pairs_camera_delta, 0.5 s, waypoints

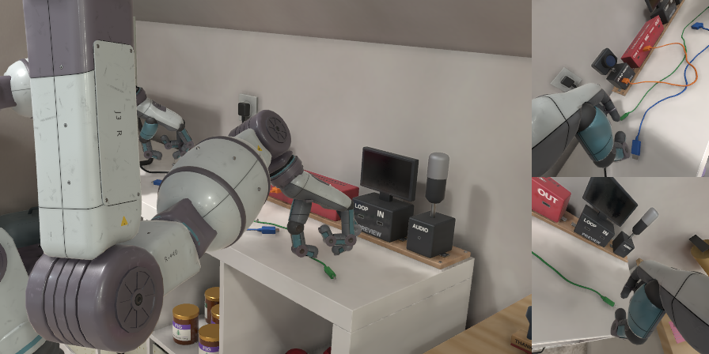R 109 145 1124, 6 99 13, 97 -8 23, 13, tips 24 35 133, 26 82 135, 8 54 93. L -261 -49 1646, -2 89 45, -98 8 -19, 13, tips 24 -35 133, 26 -82 135, 9 -54 93. Camera 493, 3 -96 -28

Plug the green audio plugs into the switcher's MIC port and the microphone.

R: position x=+9 y=+20 z=+26 rotation rx=-0.1 ry=-0.9 rz=-0.4 grip=+1 thumb thumb_x=+0 thumb_y=+0 thumb_z=+0 index index_x=+0 index_y=+0 index_z=+0 middle middle_x=+0 middle_y=+0 middle_z=+0 | L: position x=+63 y=+36 z=+38 rotation rx=-0.1 ry=-0.5 rz=-0.2 grip=+1 thumb thumb_x=+0 thumb_y=+0 thumb_z=+0 index index_x=+0 index_y=+0 index_z=+0 middle middle_x=+0 middle_y=+0 middle_z=+0
